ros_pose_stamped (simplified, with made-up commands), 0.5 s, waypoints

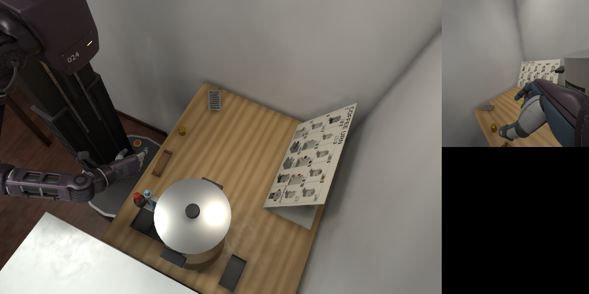R 324 -92 273, -35 75 -55, 83 52 18, 37, tips 13 6 105, 13 73 106, 5 37 62, -8 33 56, -18 33 50. Base. Camera 748 -350 1152, -21 42 -88, 85 53 5
pose: {position: {x: 0.3242, y: -0.0916, z: 0.2732}, orientation: {x: -0.390, y: -0.791, z: -0.295, w: 0.368}}
gripper: {position: 0.0367}
thumb: {thumb_x: 0.0125, thumb_y: 0.0056, thumb_z: 0.1048}
index: {index_x: 0.0128, index_y: 0.0729, index_z: 0.1055}
middle: {middle_x: 0.0051, middle_y: 0.0369, middle_z: 0.0623}
ring: {ring_x: -0.0082, ring_y: 0.0334, ring_z: 0.0556}
little: {little_x: -0.0179, little_y: 0.0328, little_z: 0.0502}
base: {forward: 0.0000, left: 0.0000, turn_left: 0.000}

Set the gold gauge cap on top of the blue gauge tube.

pose: {position: {x: 0.2825, y: 0.0451, z: 0.1582}, orientation: {x: -0.295, y: -0.929, z: -0.140, w: 0.173}}
gripper: {position: 0.0376}
thumb: {thumb_x: 0.0125, thumb_y: 0.0048, thumb_z: 0.1047}
index: {index_x: 0.0127, index_y: 0.0736, index_z: 0.1055}
middle: {middle_x: 0.0051, middle_y: 0.0369, middle_z: 0.0629}
ring: {ring_x: -0.0080, ring_y: 0.0335, ring_z: 0.0559}
little: {little_x: -0.0179, little_y: 0.0329, little_z: 0.0506}
base: {forward: 0.0000, left: 0.0001, turn_left: 0.000}
